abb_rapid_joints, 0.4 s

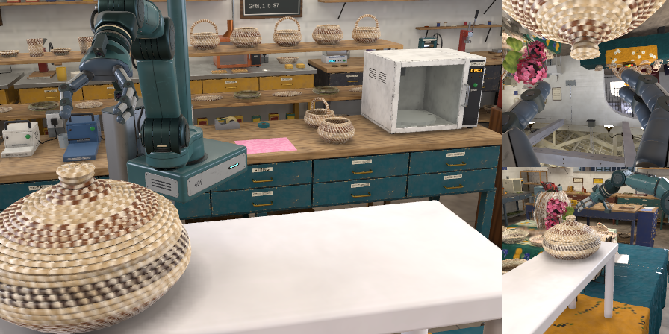R joints 60 -3 6 74 -2 46 -88, 371 -513 1569, 42 -70 -58, 86 51 0, 66, tips 0 -41 122, 10 40 123, -10 39 123. Torso joints 980. Camera 985 -997 1751, -54 77 -34, 82 57 -2
MoveAbsJ [60.3,-2.6,5.6,74.3,-1.7,45.7,-88.1], vmax, fine, tool0;
g_MoveTo 65.7;
Set_thumb [0.0,-40.8,121.8];
Set_index [9.7,39.5,123.1];
Set_middle [-9.7,39.2,123.3];
Set_torso [980.4];

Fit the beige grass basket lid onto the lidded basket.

Stop;
